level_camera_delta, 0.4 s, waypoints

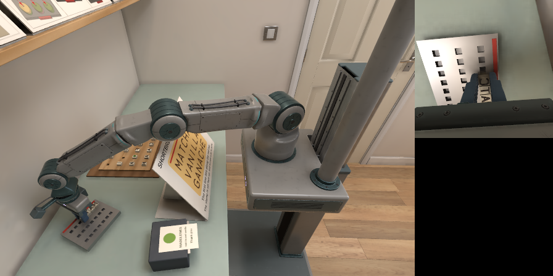R -456 676 402, -7 100 -1, -91 -6 41, 19. Base. Camera 710, -2 64 77, 100 3 0

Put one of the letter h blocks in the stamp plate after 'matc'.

R500501500500500500515 B500500500
